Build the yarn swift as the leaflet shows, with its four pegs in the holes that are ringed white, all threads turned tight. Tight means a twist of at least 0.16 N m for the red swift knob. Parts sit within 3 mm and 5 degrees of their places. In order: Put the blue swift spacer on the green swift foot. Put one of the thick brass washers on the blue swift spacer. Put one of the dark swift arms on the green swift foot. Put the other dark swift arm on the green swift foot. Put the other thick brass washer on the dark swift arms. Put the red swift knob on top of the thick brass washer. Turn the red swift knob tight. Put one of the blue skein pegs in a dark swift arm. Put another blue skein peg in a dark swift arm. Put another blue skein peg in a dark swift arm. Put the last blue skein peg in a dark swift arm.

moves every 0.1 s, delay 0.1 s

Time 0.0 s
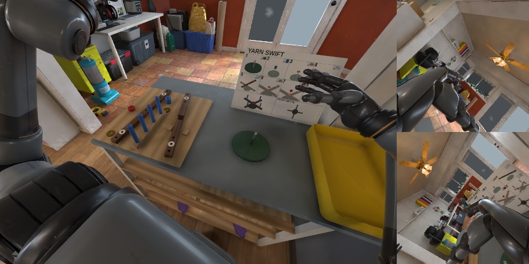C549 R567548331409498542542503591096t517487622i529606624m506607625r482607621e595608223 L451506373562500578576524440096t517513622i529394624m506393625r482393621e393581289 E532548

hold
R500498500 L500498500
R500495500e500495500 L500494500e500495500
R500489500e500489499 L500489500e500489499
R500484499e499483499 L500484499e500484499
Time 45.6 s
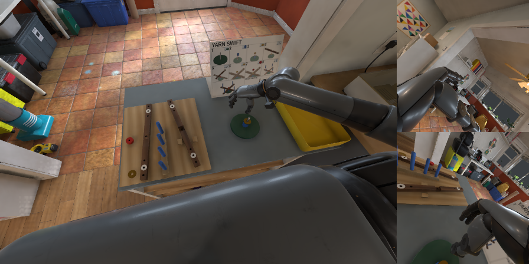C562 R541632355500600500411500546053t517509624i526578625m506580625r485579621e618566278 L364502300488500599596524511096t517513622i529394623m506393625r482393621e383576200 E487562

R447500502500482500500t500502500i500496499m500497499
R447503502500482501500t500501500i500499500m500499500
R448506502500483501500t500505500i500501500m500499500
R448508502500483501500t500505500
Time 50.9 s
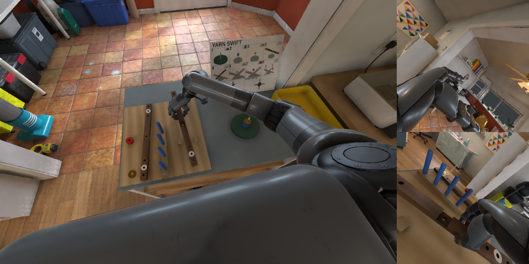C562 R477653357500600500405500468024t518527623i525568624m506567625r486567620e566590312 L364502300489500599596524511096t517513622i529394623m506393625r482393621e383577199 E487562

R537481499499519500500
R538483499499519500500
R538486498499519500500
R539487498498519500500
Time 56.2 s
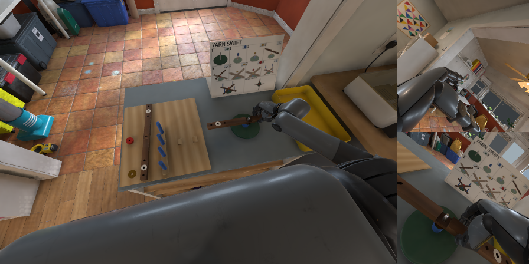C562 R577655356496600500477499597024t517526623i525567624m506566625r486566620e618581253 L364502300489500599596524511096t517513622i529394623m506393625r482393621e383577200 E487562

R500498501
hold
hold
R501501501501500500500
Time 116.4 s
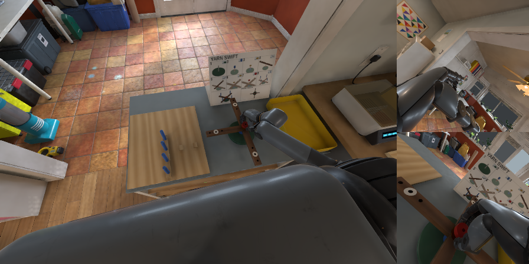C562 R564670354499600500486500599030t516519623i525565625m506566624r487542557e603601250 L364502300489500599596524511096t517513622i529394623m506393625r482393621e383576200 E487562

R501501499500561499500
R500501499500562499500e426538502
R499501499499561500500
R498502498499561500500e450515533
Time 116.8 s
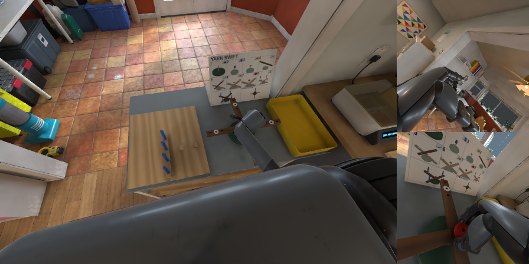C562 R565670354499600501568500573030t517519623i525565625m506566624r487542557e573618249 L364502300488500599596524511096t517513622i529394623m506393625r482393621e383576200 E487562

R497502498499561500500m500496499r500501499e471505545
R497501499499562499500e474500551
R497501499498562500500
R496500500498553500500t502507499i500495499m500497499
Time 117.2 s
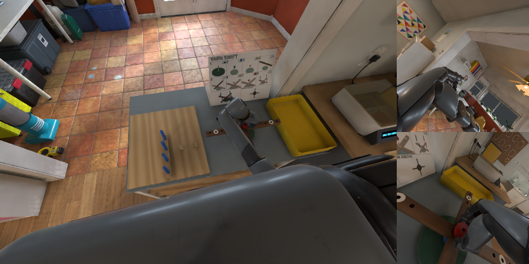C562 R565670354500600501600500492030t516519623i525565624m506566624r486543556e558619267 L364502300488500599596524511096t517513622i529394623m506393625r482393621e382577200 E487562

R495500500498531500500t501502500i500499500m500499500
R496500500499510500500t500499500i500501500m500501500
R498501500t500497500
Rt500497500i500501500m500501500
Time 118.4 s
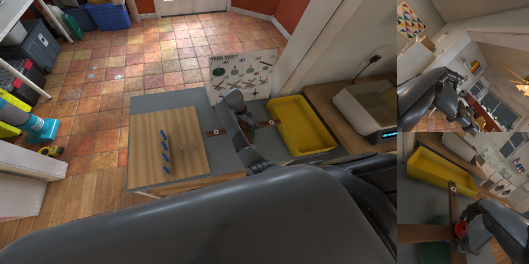C562 R564670353500600500594500465048t517514623i526579625m506579625r487541566e552618274 L364502300489500599596524511096t517513622i529394623m506393625r482393621e383577200 E487562

Rr500500501
hold
R500500500500493500500e509502496
R501500501500470500500
R501500501500450500500
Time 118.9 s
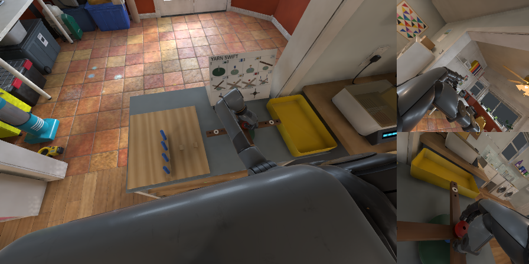C562 R564669354501600500599499483047t517515623i526578624m506579625r487540567e557619270 L364502300489500599596524511096t517513622i529394623m506393625r482393621e383576199 E487562

R500500500500441500500e551499458
R500499499501439500500
R500500499501439500500
R499500500501439501500e562474472
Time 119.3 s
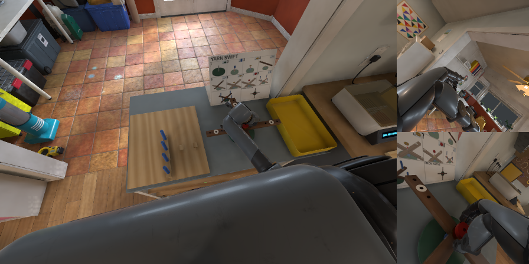C562 R564670354501600500576499566047t517515623i526578624m506579625r487540567e579616254 L364502300489499599596524511096t517513622i529394623m506393625r482393621e383577200 E487562

R499500500500439501500
R499500499500439501500e563456496
R499499499501439501500
R499499499501442501500e556436530
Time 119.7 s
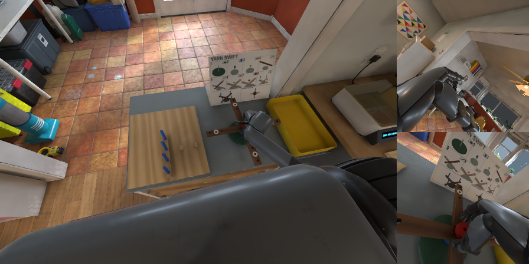C562 R564670354501600499507501600047t517515623i526578624m506579625r487540567e599604251 L364502300489499599596524511096t517513622i529394623m506393625r482393621e383577200 E487562

R500499499501452501500
R501499500500463502500
R499499500500467502500
R501498501500472501500
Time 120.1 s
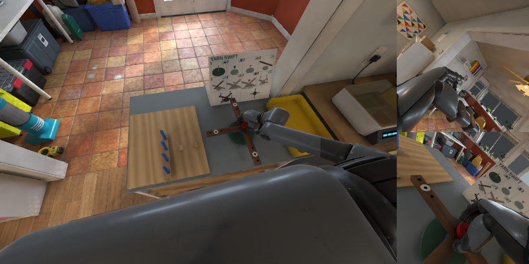C562 R563671353500600500443500582047t517515623i526578624m506579625r487540567e617580265 L364502300489500599596524511096t517513622i529394623m506393625r482393621e382577200 E487562

R503498501500480500500
R504499501500485500500
R502500500500486500500e493475528
R502498501500487499500
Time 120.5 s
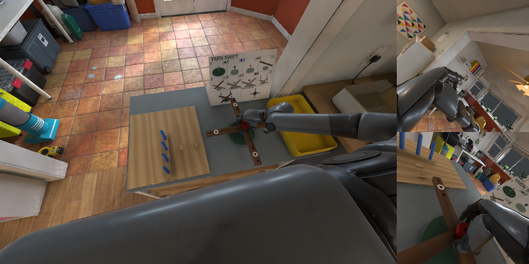C562 R565670353500600501420499560047t517515623i526578624m506579625r487540567e617559285 L364502300488500599596524511096t517513622i529394623m506393625r482393621e383577200 E487562

R499498500499486500500
R499499500499486500500e499512497
R499500499500486500500
R500500499500485500500e499517494
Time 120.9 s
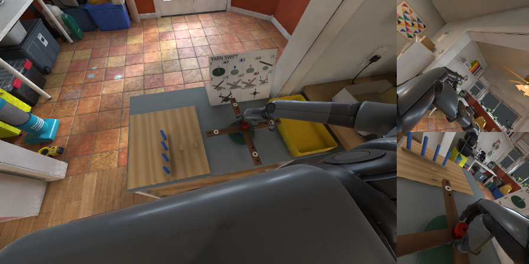C562 R565670353500600500411500545047t517515623i526578624m506579625r487540567e616561286 L364502300489500599596524511096t517513622i529394623m506393625r482393621e383577199 E487562

R500499500500471500500
R501500499499454500500
R500499501500444500500
R499500501500441500500
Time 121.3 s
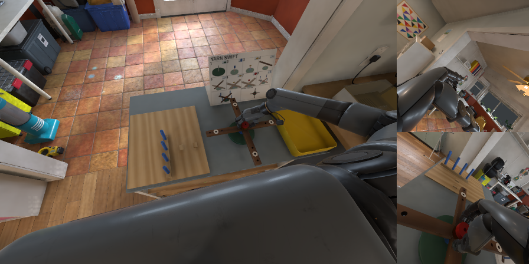C562 R565670353499600501401500485047t517515623i526578624m506579625r487540567e610573290 L364502300489500599596524511096t517513622i529394623m506393625r482393621e382576200 E487562

R499500501500439499500
R500499500500440499500t500501501m500499500e465510535
R500498500500457499500t500505501i500496501m500495500
R500499501500481498500t500505500i500496500
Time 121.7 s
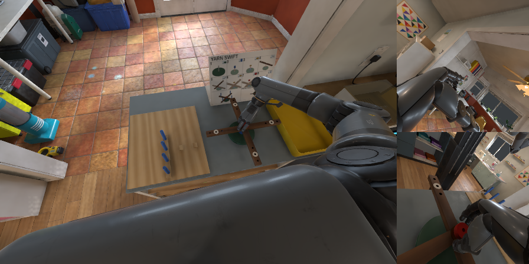C562 R564670352498600500438499422047t517515624i526578624m506578625r487540567e600578300 L364502300488500599596524511096t517513622i529394623m506393625r482393621e383577199 E487562

R501500500t500505500i500495500m500495500
Rt500500499i499494500m500495500
Rt500499500m500495500
Ri500495500m500495500
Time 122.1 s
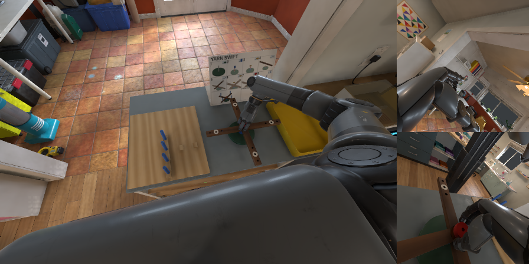C562 R564670353500600500445500416037t516518624i526572625m506571625r487540567e597578303 L364502300489500599596524511096t517513622i529394623m506393625r482393621e382577200 E487562

Ri499494500m500495500
Ri499494500m500495500
Ri500497500m500494500
Ri500500499m500494500
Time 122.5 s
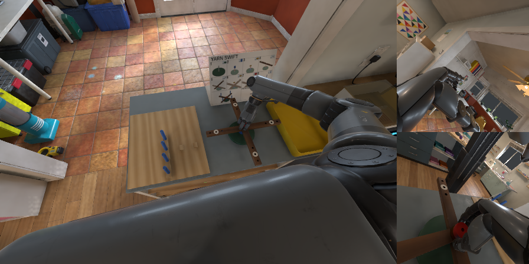C562 R564669353500600500445500417033t517516624i525567625m506565625r487540567e597578303 L364502300489500599596524511096t517513622i529394623m506393625r482393621e383577200 E487562

Rt500504499i500496499m500499499
Rt501509499i499494499m500498498r500500499
Rt501513498i499491498m500496497r500500497
R501500500500501500500m500495498
R501501500500518500500m500494498r500500497
R501501500500542500500r500500497
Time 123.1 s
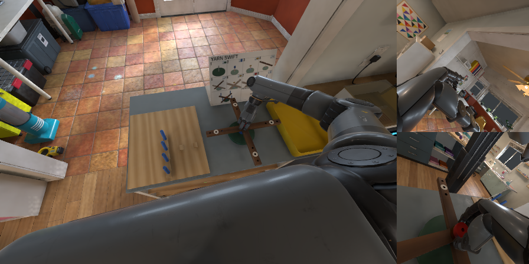C562 R564670353500600500442500418030t516518623i525566625m506565624r487540564e599578302 L364502300489500599596524511096t517513622i529394623m506393625r482393621e383577199 E487562

R501500500500556500500t502512498r500500497e532489470
R502501500500560501500r500500497
R502501500500560501500r500500497
R502501499500557501500e526476471
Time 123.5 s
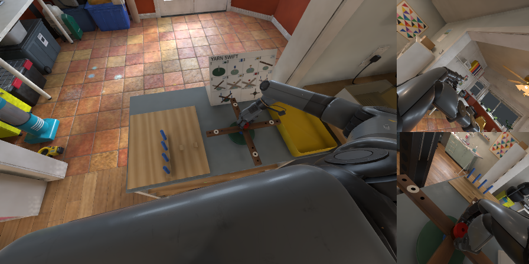C562 R564670353501600500403501474030t515519623i525566625m506565624r487541561e608574292 L364502300489500599596524511096t517513622i529394623m506393625r482393621e383577200 E487562

R501501499500547501500r500501497
R501501498500532501500e510477493
R501501498500522501500
R501502498499517500500t504511499i499491498r500501499
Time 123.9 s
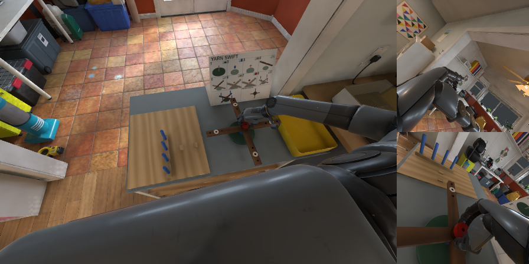C562 R565670354500600500410500543030t515519623i525566625m506565625r487541557e616563285 L364502300489500599596524511096t517513622i529394623m506393625r482393621e383576200 E487562

R501501497499516500500
R500501497500516500500e504499492
R499502497500516501500
R498501496500517501500
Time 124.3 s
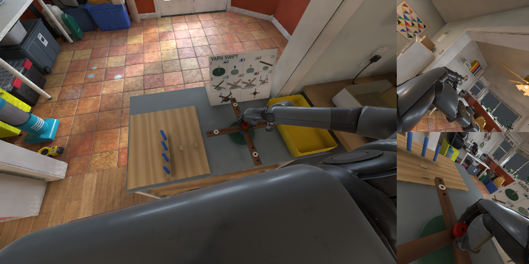C562 R565670354501600500421501561030t517519624i525566625m506565625r487542557e618561283 L364502300489500599596524511096t517513622i529394623m506393625r482393621e383576199 E487562

R497501496500523501500
R498501497500530501500
R499501497500535500500
R499501498500540500500
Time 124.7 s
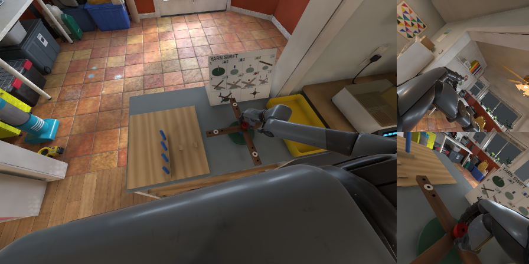C562 R564670354499600500450500587030t515518624i525566625m506565625r486542557e616581263 L364502300489500599596524511096t517513622i529394623m506393625r482393621e382576199 E487562

R500501498500550500500
R500501498500559500500
R499501498500562500500e435556484
R498501499500562499500
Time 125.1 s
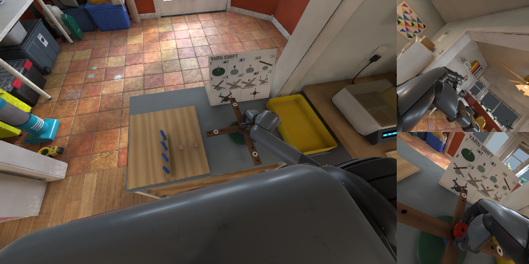C562 R564670354499600500512500599030t516519624i525566625m506565625r486542557e601602251 L364502300489500599596524511096t517513622i529394623m506393625r482393621e382576200 E487562

R497501499500561499500
R497501499499561500500e437526528
R496501500499562500500
R496501500499562500500e447507543
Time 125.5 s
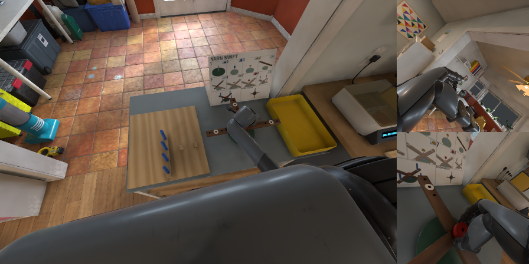C562 R565670354500600500585500553030t516519624i525566625m506564625r486542557e575617256 L364502300488500599596524511096t517513622i529394623m506393625r482393621e383576200 E487562

R496501501499561500500e452498546
R496500501499549500500t502507499i500495499m500497499e462494539
R496500501499526500500t500501500i500499500m500499500e479496522
Rt500499500i500501500m500501500
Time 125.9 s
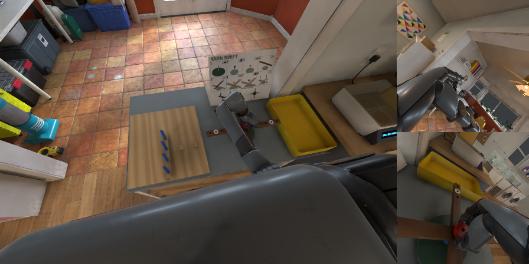C562 R565670353500600500596500472030t516519624i525566625m506565625r486542557e555618272 L364502300488500599596524511096t517513622i529394623m506393625r482393621e383577200 E487562

R497500502500501500500t500497500i500501500
Rt501497500i500501500m500501500
Rt501496500i500501500m500501500
Rt501493500i501510499m500511499r500499503
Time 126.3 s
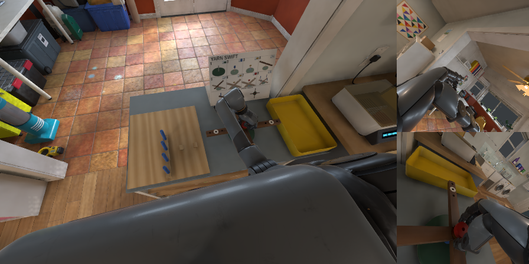C562 R564669354500600500594500465036t516516624i526570626m506568625r486542557e554618274 L364502300489499599596524511096t517513622i529394623m506393625r482393621e382576200 E487562

Rt500496500i501512499m500513499r500498506
Rt500499500m500512499r500498508
Rt500503500i500503500m500503500
Ri500498500r500500504
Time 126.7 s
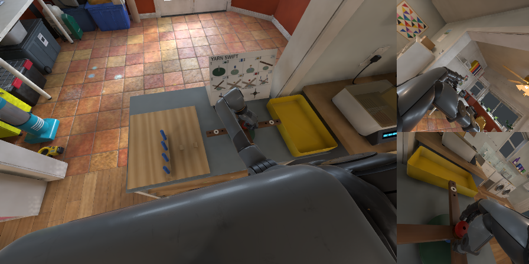C562 R564669354500600500594500465052t517512624i527580625m506580624r487540562e554618274 L364502300489500599596524511096t517513622i529394623m506393625r482393621e383576199 E487562

Rm500497500
hold
Rr500500501
hold
R500500500500489500500
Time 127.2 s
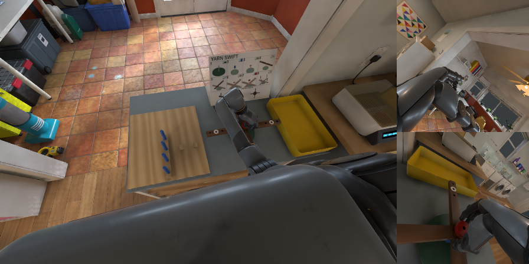C562 R564669354500600500594500465047t517515624i526579625m506579624r487540566e554618274 L364502300489500599596524511096t517513622i529394623m506393625r482393621e383576200 E487562

R501500501500465500500
R501500501501447500500e544503462
R500500499501440500500
R500500499501439500500
